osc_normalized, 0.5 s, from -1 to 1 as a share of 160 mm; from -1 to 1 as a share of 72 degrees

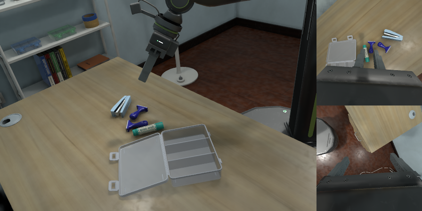R 597 3 369, 13 33 -94, 91 33 25, 110. L 501 475 157, 52 20 -83, 4 -98 -21, 22. Camera 355 1134 515, 15 -81 -56, -99 -9 -14

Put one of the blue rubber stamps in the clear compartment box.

[0.000, -0.003, -0.327, 0.000, 0.000, 0.000, -1.00, 0.004, -0.005, -0.331, 0.000, 0.000, 0.000, 0.60]
